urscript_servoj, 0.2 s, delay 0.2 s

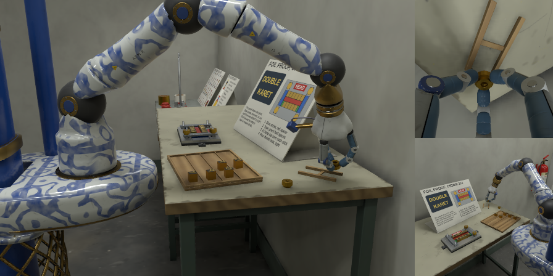R joints 24 47 13 74 12 50 -60, 670 -97 48, 26 26 -93, 75 55 37, 19, tips 0 -17 146, 14 9 146, -16 9 146. Torso joints 506. Base. Camera 236 -938 359, 13 96 -26, 99 -14 -2
servoj([0.4244, 0.8209, 0.2287, 1.2859, 0.2116, 0.8707, -1.0480])
rq_move(221)
set_thumb([0.000, -0.017, 0.146])
set_index([0.014, 0.009, 0.146])
set_middle([-0.016, 0.009, 0.146])
set_torso([0.506])
set_base([0.000, 0.000, 0.0000])

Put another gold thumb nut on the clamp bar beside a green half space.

servoj([0.5537, 0.7793, 0.3092, 1.4463, 0.3995, 0.7431, -1.0119])
rq_move(247)
set_thumb([0.000, -0.007, 0.142])
set_index([0.002, 0.002, 0.140])
set_middle([-0.004, 0.002, 0.139])
set_base([0.000, 0.000, -0.0004])
